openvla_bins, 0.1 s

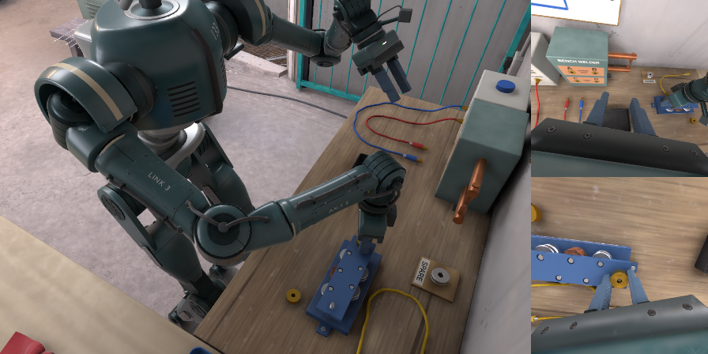R 211 137 842, 2 70 72, 18 -71 68, 28. L 291 -186 852, 53 83 17, -68 54 -50, 38. Base. Camera 768, -2 -70 -72

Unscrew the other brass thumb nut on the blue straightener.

128 128 128 127 97 96 0 128 128 128 128 128 128 88 128 128 128
